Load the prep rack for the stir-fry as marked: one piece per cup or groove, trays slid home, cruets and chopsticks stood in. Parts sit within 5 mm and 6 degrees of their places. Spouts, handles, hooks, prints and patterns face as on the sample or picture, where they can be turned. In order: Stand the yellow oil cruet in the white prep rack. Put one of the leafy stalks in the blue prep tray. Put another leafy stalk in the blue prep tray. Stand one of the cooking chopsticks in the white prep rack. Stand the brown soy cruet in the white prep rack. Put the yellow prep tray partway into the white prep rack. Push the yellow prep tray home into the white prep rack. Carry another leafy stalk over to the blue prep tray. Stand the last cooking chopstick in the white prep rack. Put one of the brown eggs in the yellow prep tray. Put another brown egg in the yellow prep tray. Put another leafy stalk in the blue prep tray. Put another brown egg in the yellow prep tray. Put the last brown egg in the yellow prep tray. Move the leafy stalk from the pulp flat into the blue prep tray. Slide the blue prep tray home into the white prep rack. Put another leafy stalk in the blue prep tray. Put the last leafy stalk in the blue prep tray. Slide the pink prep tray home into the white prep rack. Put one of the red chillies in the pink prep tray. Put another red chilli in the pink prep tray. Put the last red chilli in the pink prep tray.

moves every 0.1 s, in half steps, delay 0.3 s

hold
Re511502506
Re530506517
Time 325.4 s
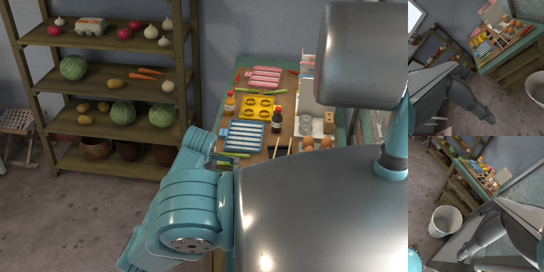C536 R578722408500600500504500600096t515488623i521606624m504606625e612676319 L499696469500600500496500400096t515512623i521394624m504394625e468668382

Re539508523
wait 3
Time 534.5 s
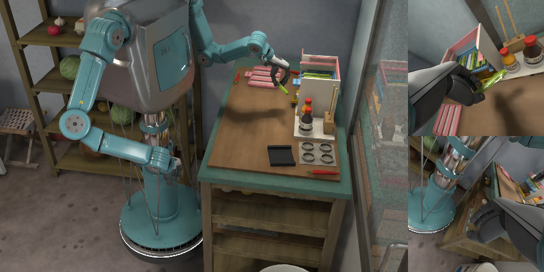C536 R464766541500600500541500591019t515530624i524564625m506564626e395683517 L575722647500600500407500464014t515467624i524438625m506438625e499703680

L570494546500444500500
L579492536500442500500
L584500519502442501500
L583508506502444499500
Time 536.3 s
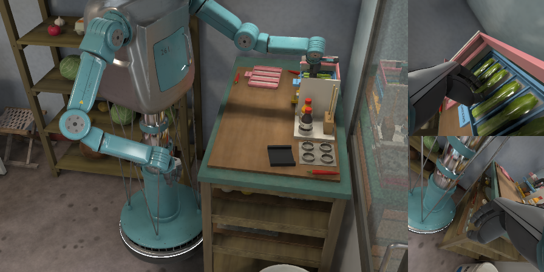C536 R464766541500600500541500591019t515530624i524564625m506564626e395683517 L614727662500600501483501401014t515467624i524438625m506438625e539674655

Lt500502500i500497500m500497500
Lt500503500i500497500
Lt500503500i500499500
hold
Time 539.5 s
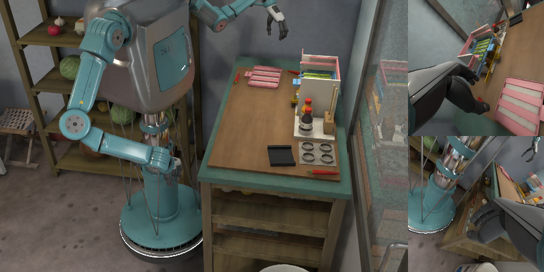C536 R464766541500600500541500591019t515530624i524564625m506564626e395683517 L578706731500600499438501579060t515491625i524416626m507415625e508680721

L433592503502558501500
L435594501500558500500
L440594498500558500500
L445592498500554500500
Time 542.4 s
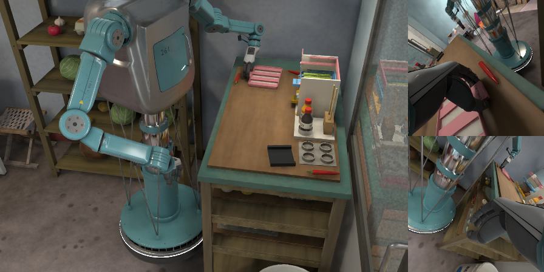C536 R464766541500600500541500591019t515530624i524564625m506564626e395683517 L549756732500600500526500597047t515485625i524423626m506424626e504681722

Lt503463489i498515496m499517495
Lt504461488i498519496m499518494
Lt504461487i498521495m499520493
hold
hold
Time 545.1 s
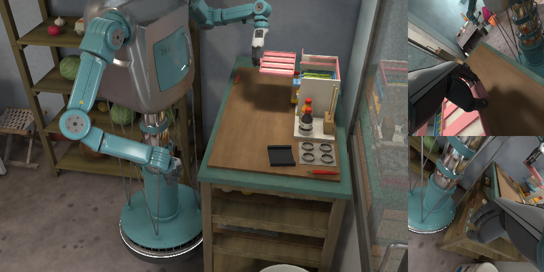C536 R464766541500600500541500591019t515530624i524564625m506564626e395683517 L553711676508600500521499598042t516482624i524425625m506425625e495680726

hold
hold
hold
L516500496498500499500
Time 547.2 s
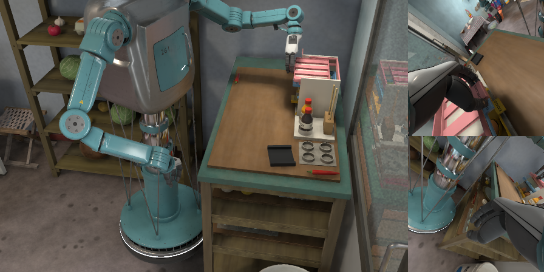C536 R464766541500600500541500591019t515530624i524564625m506564626e395683517 L589713663509600498520500598042t516482624i524425625m506425625e527675708

L509498498
hold
hold
L500500500500498500500t501470492i498516497m499516495
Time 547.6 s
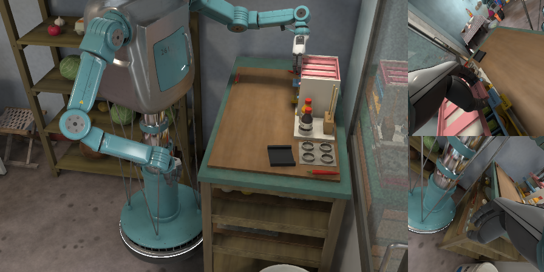C536 R464766541500600500541500591019t515530624i524564625m506564626e395683517 L596713661509600498520500598042t516482624i524425625m506425625e532673703

Lt500490499i499505500m500506499
Lt500501500i500499500m500499500
Lt500501500i500499500m500499500
Lt500501500i500498500m500498500
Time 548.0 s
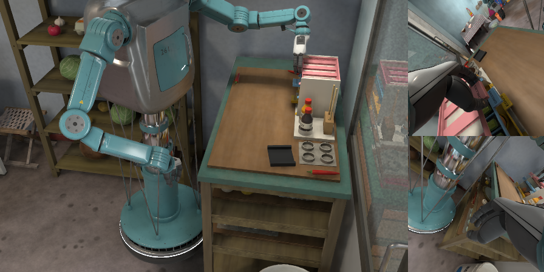C536 R464766541500600500541500591019t515530624i524564625m506564626e395683517 L596713661509600498519500598043t516483624i524425625m506425625e533673702

Lt500501500i500498500m500498500
Lt500506500i500494500m500494500
Lt500508500i500491500m500491500
Lt500506500i500494500m500494500
Lt500502500m500498500
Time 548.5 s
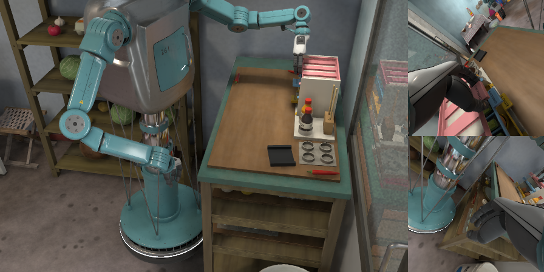C536 R464766541500600500541500591019t515530624i524564625m506564626e395683517 L596713661509600498519500598049t515486625i524422626m506422626e533673702

L500498500t500496500i500502500m500504500
L500480500500496500500t500490500i500508500m500509500
L501462502499490502500t500488500i500511500m500512500
L504454516501472504500t500489500i500511500m500512500
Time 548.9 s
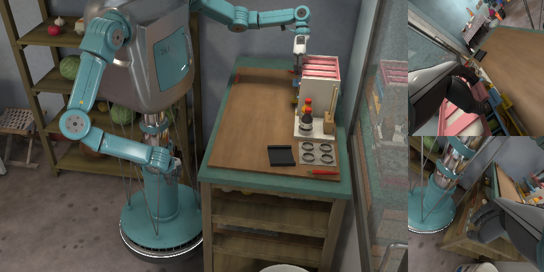C536 R464766541500600500541500591019t515530624i524564625m506564626e395683517 L596713661509600498519500598062t515492625i524415626m506415626e533673702

L507456529500454506500t500491500i500506500m500506500
L510470548500444508500t500497500i500506500m500505500
L513484566499442510500t500496500m500502500
L517494575497442510500t500495499i500505499m500504499
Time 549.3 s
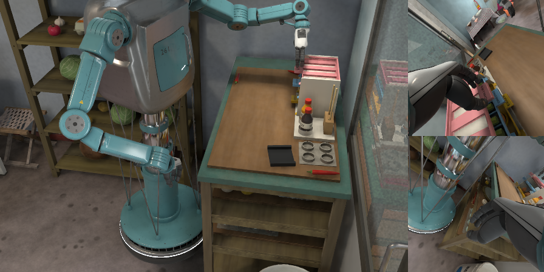C536 R464766541500600500541500591019t515530624i524564625m506564626e395683517 L596705663507600500504500600037t515480625i524427626m506428626e532672705

L518498579498442508500t500498500i500501500m500501500
L517500581498440508500e472504528
L517500583496440507500i500499500m500499500
L517502583494442507500
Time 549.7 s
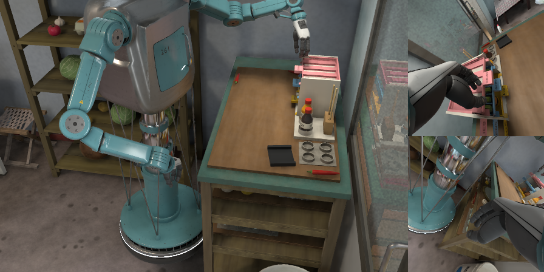C536 R464766541500600500541500591019t515530624i524564625m506564626e395683517 L599702678500600500461500592027t515474624i524432625m506432625e527671713

L517502583494442507500
L517506581494442507500
L516512579495442505500
L514524572495442505500
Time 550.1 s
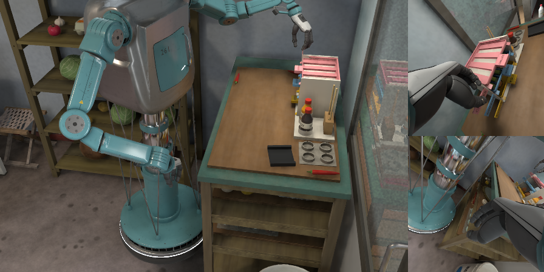C536 R464766541500600500541500591019t515530624i524564625m506564626e395683517 L603702696495600495425500566029t515475625i524431625m506432625e521671719

L511534565493442502500
L511544559493440502500
L510550556493440502500
L507560550494442500500
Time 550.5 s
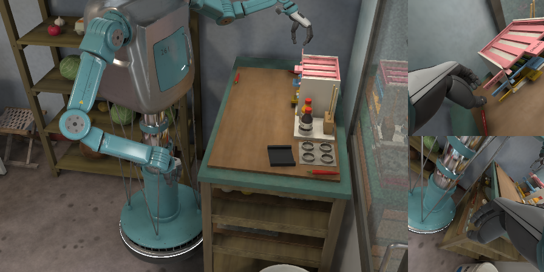C536 R464766541500600500541500591019t515530624i524564625m506564626e395683517 L606705712495599487404499528029t515475625i524431625m506431625e517672722

L506568545492442498500
L506574541492442498500
L506576539492442498500
L505578535493440496500
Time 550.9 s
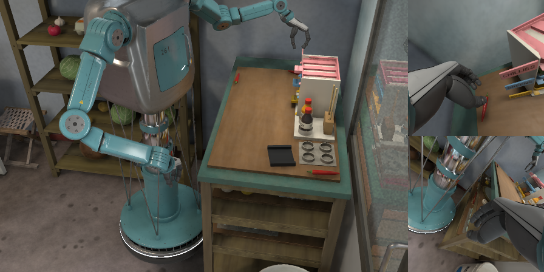C536 R464766541500600500541500591019t515530624i524564625m506564626e395683517 L608717724502598480401498484029t515475625i524431625m506431625e513677720

L504578530495440497500
L503578526495442497500
L505576520495448495500
L504562509497462495500
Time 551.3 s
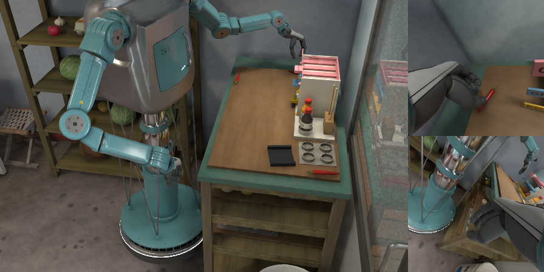C536 R464766541500600500541500591019t515530624i524564625m506564626e395683517 L610733732513596477418497443029t515475625i524431625m506431625e512684713

L500544500499478498500
L501524498
hold
hold
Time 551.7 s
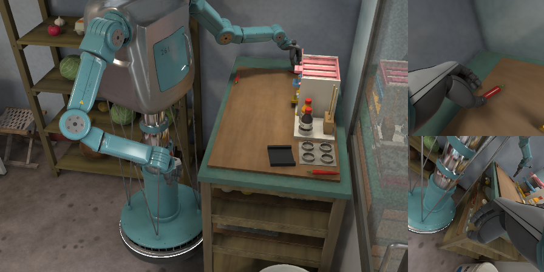C536 R464766541500600500541500591019t515530624i524564625m506564626e395683517 L611748736523595480441497419029t515475625i524431625m506431625e516688704

hold
hold
L502514501500498500500
L504528501
L502532501502500499500
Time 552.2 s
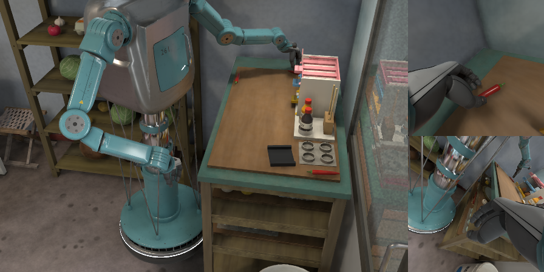C536 R464766541500600500541500591019t515530624i524564625m506564626e395683517 L611750736524595480443497418029t515475625i524431625m506431625e517688703

L500526500t500496499i500502500m500503500
L498516499500500500500t500493499i500505500m500505500
L502504501t500494500
Li500505500m500505500
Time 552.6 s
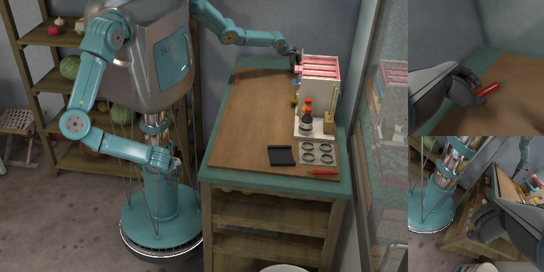C536 R464766541500600500541500591019t515530624i524564625m506564626e395683517 L611755736524595481443498418029t515475625i524431625m506431625e520686702

Lt500497500i500505500m500505500
Lt500496500i500505500m500505500
Lt499500500i500505500m500505500
Lt500497499i500501499m500501499
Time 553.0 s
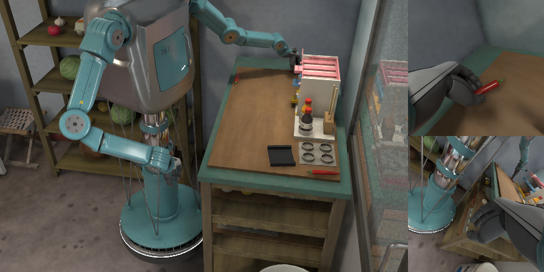C536 R464766541500600500541500591019t515530624i524564625m506564626e395683517 L611756736524595481443498418017t516469625i524437625m506437625e521686701

Lt500493498i499502499m500502499
Lt501490497
Lm500502499
L501488498i499504499m500503499
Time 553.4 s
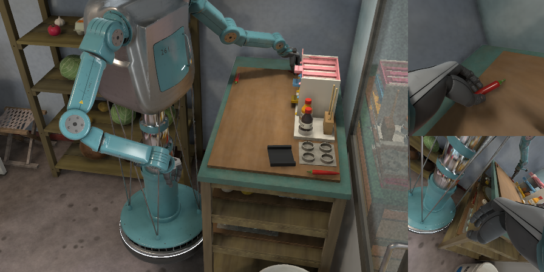C536 R464766541500600500541500591019t515530624i524564625m506564626e395683517 L611756736524595481443498418014t515469625i524440625m507440625e521686701

L501466498m499504498
L500440492500498500500
L500420484500494500500
L502406476500492500500
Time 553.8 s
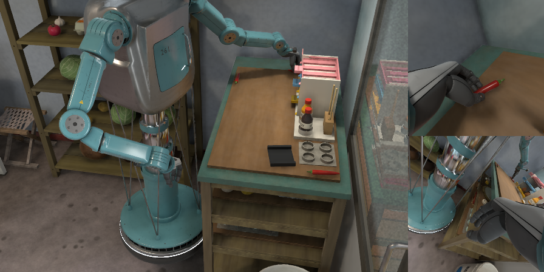C536 R464766541500600500541500591019t515530624i524564625m506564626e395683517 L611754736524595481443498418013t516467624i523439625m507439625e520686701

L503398466500490500500
L505392460500488500500
L506392456500486500500
L506396448500486500500
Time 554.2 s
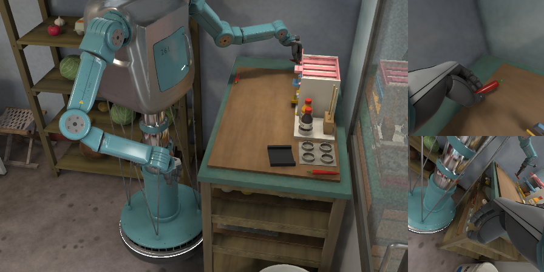C536 R464766541500600500541500591019t515530624i524564625m506564626e395683517 L611736732525595482447498415012t516467624i523439625m506440625e515690702

L507404436500486500500
L507418421500484500500t499494499
L509438405500484500500
L510462393500484500500
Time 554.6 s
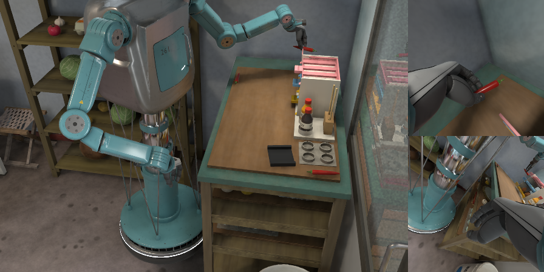C536 R464766541500600500541500591019t515530624i524564625m506564626e395683517 L612714721528595485457499410012t516467624i523439625m506440625e518690698

L510482387502484501500
L510492385502486501500
L515498384500486500500e528484429
L514510394500484500500e522482433
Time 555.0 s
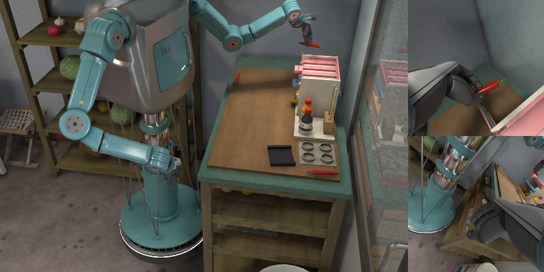C536 R464766541500600500541500591019t515530624i524564625m506564626e395683517 L614702701529595489468499405013t515467624i523440625m506440625e525688687

L513526412500486500500
L507536442500490500500
L503538474500494500500
L502530494
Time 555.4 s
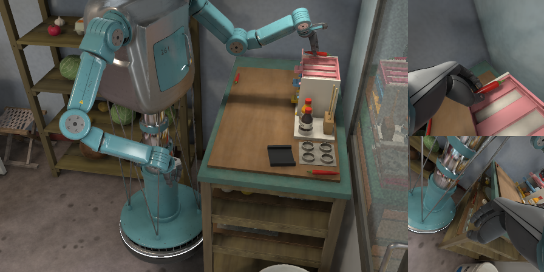C536 R464766541500600500541500591019t515530624i524564625m506564626e395683517 L617703677530595494479500402013t515467624i523440625m506440625e530686671

L500516500
hold
hold
hold
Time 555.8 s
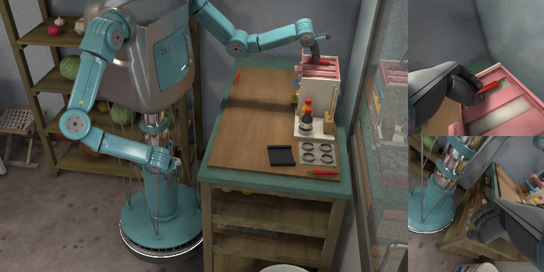C536 R464766542500600500541500591019t515530624i524564625m506564626e395683517 L618710672530595495483500401013t515467624i523440625m506440625e530685666

Lt501494498i500503499m500502499
Lt500498500i500501500m500501500
Lt500501500i500499500m500499500
Lt500502500i500498500m500499500
Lt500502500i500498500m500498500
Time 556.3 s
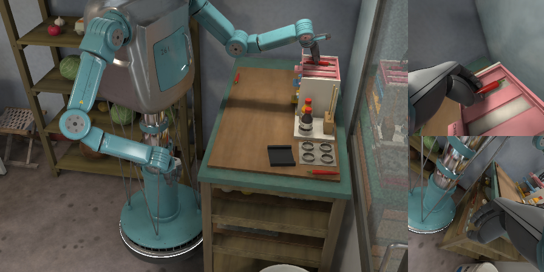C536 R464766541500600500541500591019t515530624i524564625m506564626e395683517 L618710672530595495483500401013t515467624i523440625m506439625e530685666

Lt500502500i500497500m500497500
Lt500502500i500497500m500496500
Lt500502500
hold
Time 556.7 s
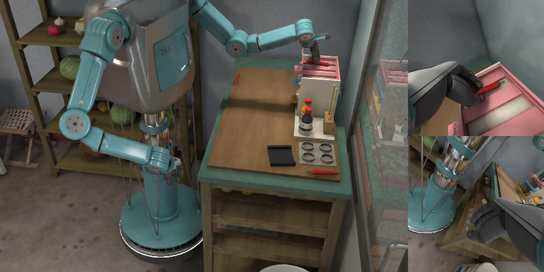C536 R464766541500600500541500591019t515530624i524564625m506564626e395683517 L618710672530595495483500401017t515470625i523438625m506438625e530685666

hold
L500498500m500501500
L500486500499504502500
L500474500499514502500
L500470500501530504500
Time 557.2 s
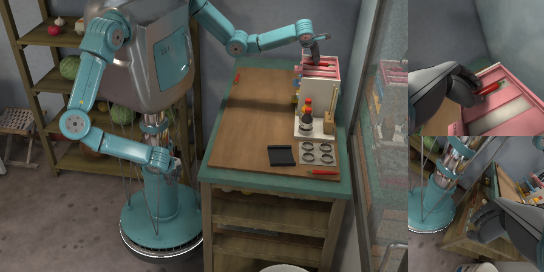C536 R464766541500600500541500591019t515530624i524564625m506564626e395683517 L618710672530595495483500401022t514472625i523435625m506435625e530685666

L497476497502544507500t501502500i500498500m500497500
L494482492504552509500t501504500i500496500m500495501
L491488489506554510500
L490494485506556508500
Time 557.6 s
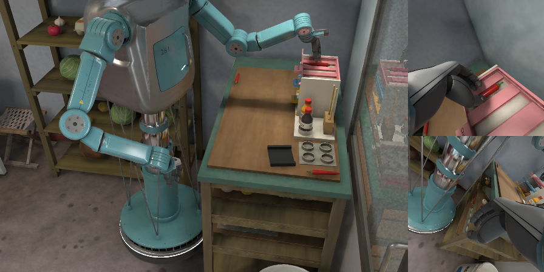C536 R464766541500600500541500591019t515530624i524564625m506564626e395683517 L617705671527596491468500405021t514472625i523435625m506436625e530686668

L488496484506556508500
L486494482506554508500e492504539
L484494481507554506500
L485496479507554504500
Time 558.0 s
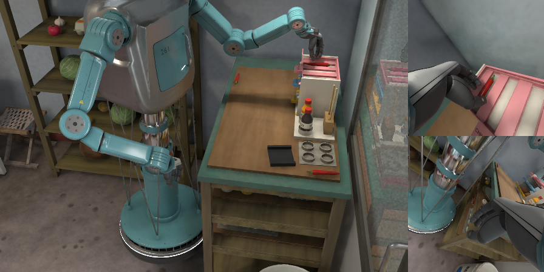C536 R464766541500600500541500591019t515530624i524564625m506564626e395683517 L615703668516598486432500426029t515475625i523431625m506431626e528688675

L485496479507554504500
L487494480507554504500
L486494482510556503500
L486496482510556503500
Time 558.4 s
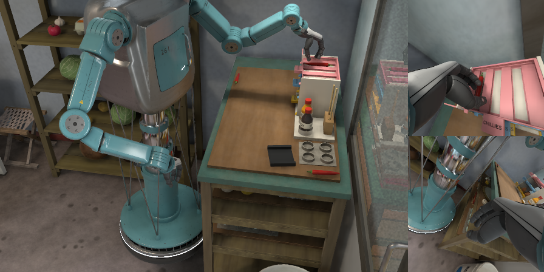C536 R464766541500600500541500591019t515530624i524564625m506564626e395683517 L611702664506599488409501459030t515476625i523431625m506431626e526689682

L484494481510554501500
L484492481508552500500
L484492481506546500500
L488494484504534499500
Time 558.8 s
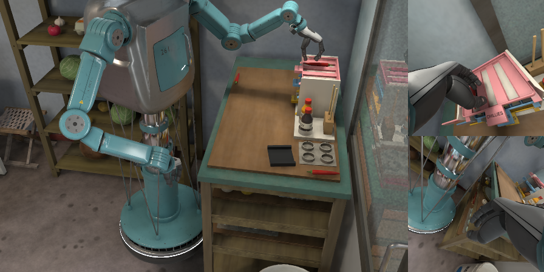C536 R464766541500600500541500591019t515530624i524564625m506564626e395683517 L608701660500600494400500500030t515476625i523431625m506431626e525687689

L492496490504522499500
L497498497502512499500
L500498500500504500500
L500500500
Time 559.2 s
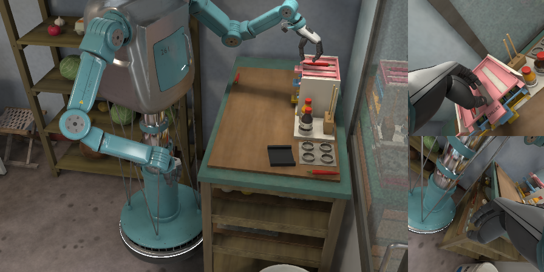C536 R464766541500600500541500591019t515530624i524564625m506564626e395683517 L605699657500600499405500530030t515476625i523431625m506431626e526686693

hold
B500500499
B504494493
B510482480
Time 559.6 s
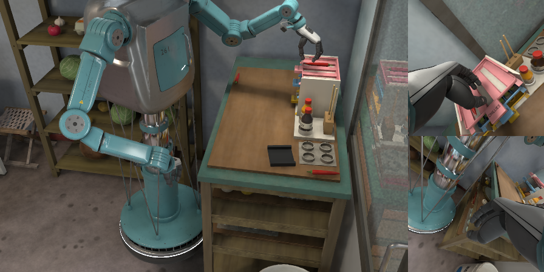C536 R464766541500600500541500591019t515530624i524564625m506564626e395683517 L605699656500600500406500534030t515476625i523431625m506431626e526685693

B516469467
B520459456
B523452448
B525448443
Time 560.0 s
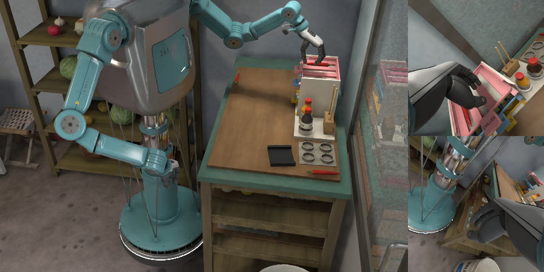C536 R461766535500600499545500589019t515530624i524564625m506564626e392683514 L606699645500600499407500537030t515476625i523431625m506431626e528685687

B526448443
B524451447
B521458454
B516467464
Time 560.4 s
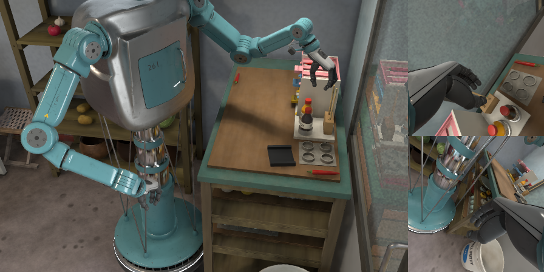C536 R443766508500600500559500581019t515530624i524564625m506564626e374683500 L604699592500600500415500552030t515476625i523431625m506431626e534685650

B510479477
B504492490
hold
hold
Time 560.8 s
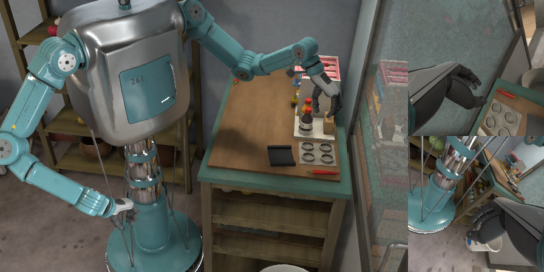C536 R426766489501600500569499572019t515530624i524564625m506564626e354683489 L596699550500600500422500563030t515476625i523431625m506431626e535685614

hold
hold
hold
hold
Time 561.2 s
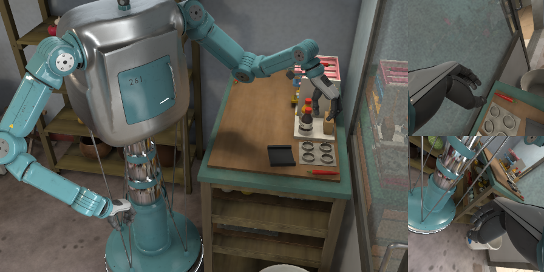C536 R425766489500600500570500572019t515530624i524564625m506564626e352683489 L596699549500600500423500564030t515476625i523431625m506431626e535685610

hold
R500510500e500508500 L500510500e502506504
R500526500e500524500 L500526500e505520508
R500540502e502538500 L500542500e507534509
